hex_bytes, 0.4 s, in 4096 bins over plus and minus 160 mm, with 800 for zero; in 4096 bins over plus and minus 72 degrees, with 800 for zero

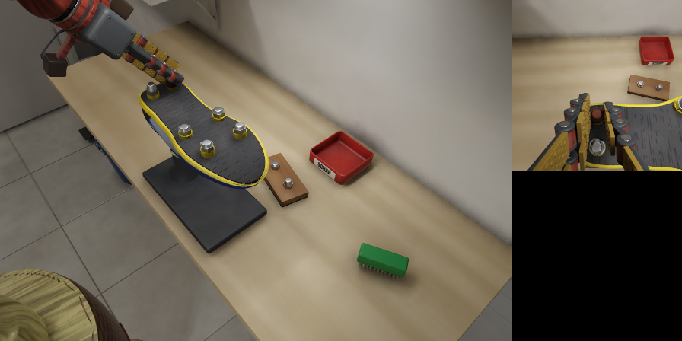R -149 387 561, 44 80 40, 66 1 -75, 17. Camera 632, 0 75 66, 100 1 0

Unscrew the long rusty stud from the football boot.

7FE7EA7FF82B7FE7BEC23
